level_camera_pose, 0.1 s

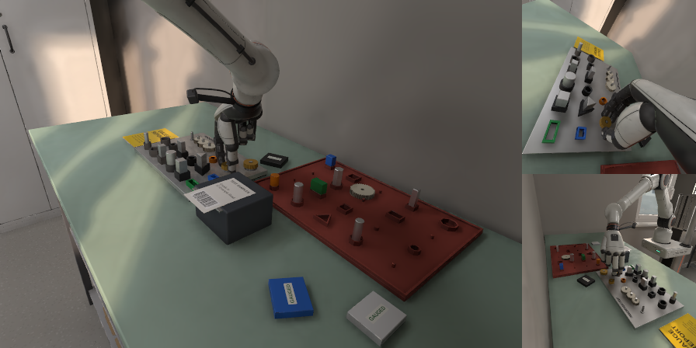R -71 357 740, -1 100 0, -28 0 96, 18, tips 16 48 175, 34 88 178, 8 85 178, -14 61 79, -31 60 72. Base. Camera 394, 2 46 89, 100 -3 0
R482589435499600500472500596018t500500500i500500500m500500500r500500500l500500500 B500500500

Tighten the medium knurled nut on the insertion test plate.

R482589435499600500475500597002t512524492i497487496m499488495r499500500l501500500
